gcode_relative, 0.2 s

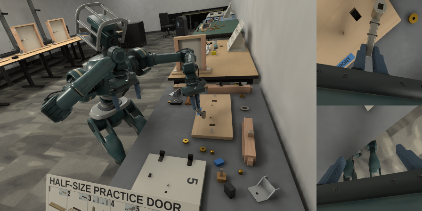R 382 -166 1015, 0 0 -100, 0 -100 0, 110. L 512 161 857, 23 -13 -97, -47 -88 1, 15. Base. Camera 1012 -588 1378, -64 60 -48, 73 66 -14

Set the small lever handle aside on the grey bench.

T2 G91 G1 X-32.9 Y-38.9 Z-0.1 A-0.5 B-0.4 C-9.8 S0.0
